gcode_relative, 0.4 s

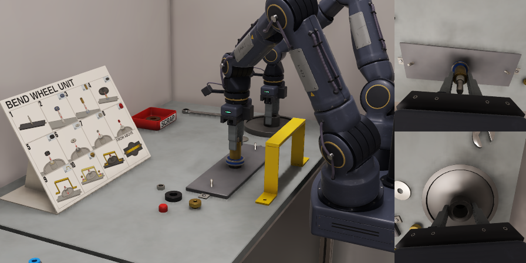R 436 -309 896, 0 0 -100, 0 -100 0, 54. L 399 82 941, 0 1 -100, 0 -100 -1, 31. Base. Camera -227 1544 1527, 43 -84 -33, -89 -45 -1

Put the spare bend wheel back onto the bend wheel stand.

T1 G91 G1 X-1.3 Y10.5 Z50.2 A0.0 B0.0 C0.0 S45.0
T2 G91 G1 X0.1 Y-0.4 Z-0.3 A0.0 B0.0 C0.0 S54.4
